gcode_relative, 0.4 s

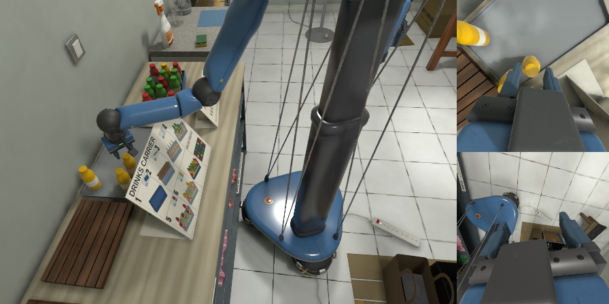R 320 -495 975, 0 0 -100, 0 -100 0, 94. L 72 747 948, 30 12 -95, 38 -93 0, 44. Base. Camera -736 491 1761, 64 -11 -76, -25 -96 -7

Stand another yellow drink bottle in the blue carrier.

T2 G91 G1 X-0.1 Y0.2 Z-23.8 A0.0 B0.0 C0.0 S37.7
